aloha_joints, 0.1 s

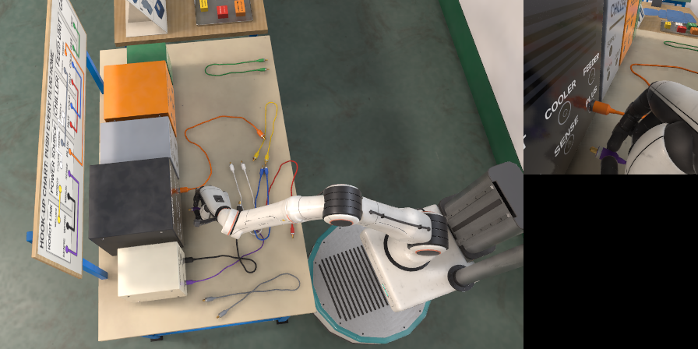R joints 25 51 87 108 -36 -13, 717 -413 43, 47 -11 -88, -21 -98 1, 0, tips 24 51 154, 26 81 157, 9 62 91, -14 59 81, -31 59 73. Torso joints 584. Base. Camera 693 146 1683, -15 -35 -93, -94 33 3
[0.430, 0.896, 1.527, 1.878, -0.630, -0.230, 0.00, 0.024, 0.051, 0.154, 0.026, 0.081, 0.157, 0.009, 0.062, 0.091, -0.014, 0.059, 0.081, -0.031, 0.059, 0.073, 0.584, 0.000, 0.000, 0.000]

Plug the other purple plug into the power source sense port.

[0.429, 0.897, 1.518, 1.923, -0.638, -0.280, 0.00, 0.027, 0.067, 0.146, 0.029, 0.066, 0.148, 0.009, 0.063, 0.089, -0.015, 0.061, 0.080, -0.031, 0.059, 0.072, 0.584, 0.000, 0.000, 0.000]
